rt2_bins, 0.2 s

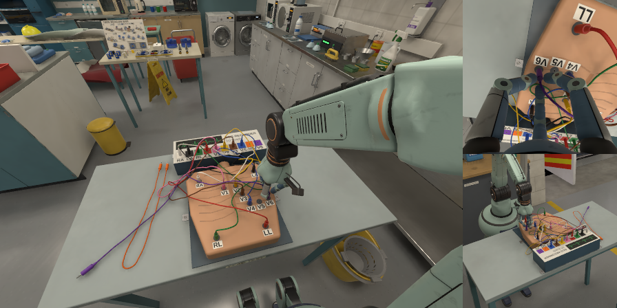R 327 6 105, 0 0 -100, 26 97 0, 14, tips 0 -14 147, 14 8 146, -13 8 146. Base. Head -13 46. Camera 57 192 587, 68 -16 -72, -22 -97 0

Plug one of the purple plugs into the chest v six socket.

0 128 128 128 128 128 128 244 128 131 128 127 128 128 130 127 128 128 128 128 128 128
